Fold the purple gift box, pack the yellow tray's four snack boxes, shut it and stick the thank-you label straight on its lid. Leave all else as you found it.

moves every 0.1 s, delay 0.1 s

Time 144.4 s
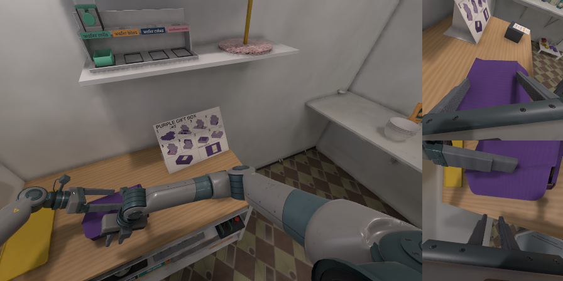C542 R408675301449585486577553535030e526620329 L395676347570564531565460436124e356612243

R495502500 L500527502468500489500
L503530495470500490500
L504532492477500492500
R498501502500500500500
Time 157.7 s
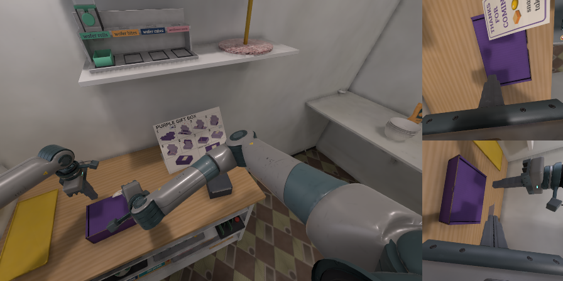C542 R408655338436555554474419552000e523597343 L373669344498600502539503408000e352591260

R456539488499497500500
R474530491
R489517495
hold
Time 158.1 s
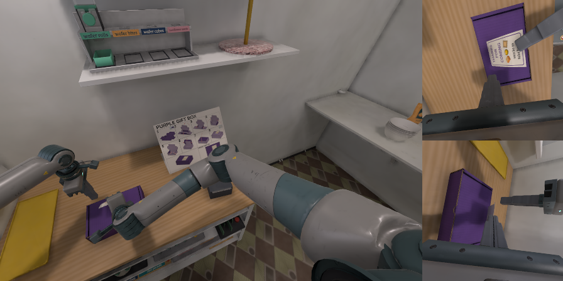C542 R396666335435556552473419552000e513603335 L373670344498600502539503408000e352591261

hold
hold
hold
R502504499
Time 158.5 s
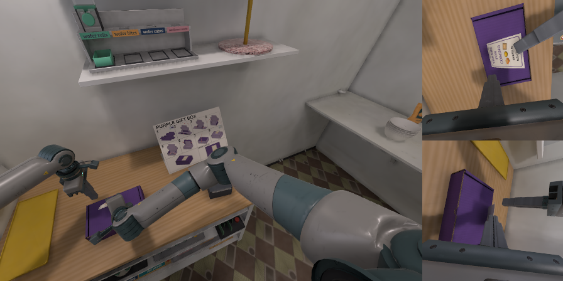C542 R395667335435556552473419552000e512604335 L373669344498600502539503408000e352591261

R502510498500499500500 L502499500
R504518495 L508501502
R505523493 L515505506
R507526491e501517490 L523512510501499500500
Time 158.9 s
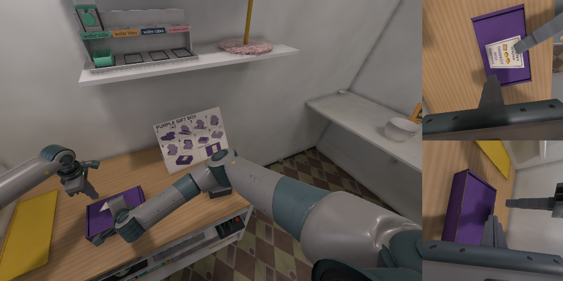C542 R396672334435556551472419552000e513607333 L375670345498600502539503408000e353592262

R507526490e500517489 L528517512501499499500
R505522491e500514490 L525520511
R504518493e499511492 L518518508
R503511495 L510513504
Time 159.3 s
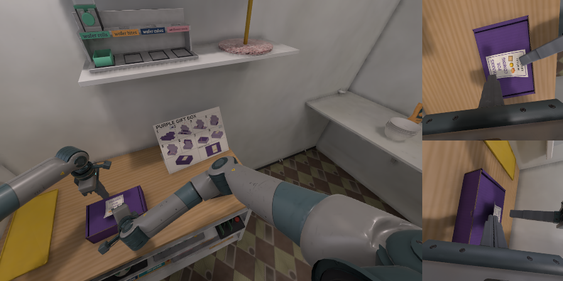C542 R397680331434556551472419552000e513612330 L382676348499600503540503408000e357596266

hold
hold
L502499499
hold
hold
